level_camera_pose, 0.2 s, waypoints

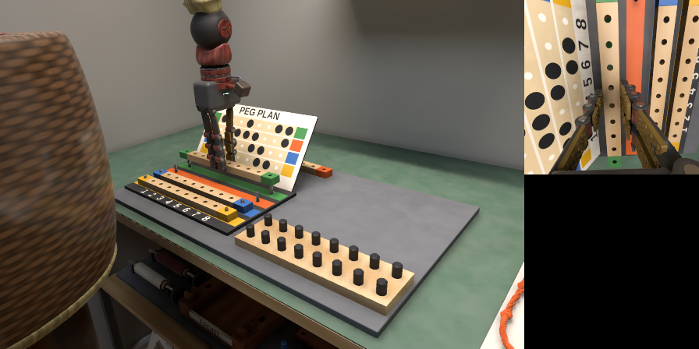R -105 315 850, 0 100 -1, -67 -1 -74, 25. Camera 386, -2 39 92, 100 6 0
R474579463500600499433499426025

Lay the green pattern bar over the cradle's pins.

R474580463500600499433499426000
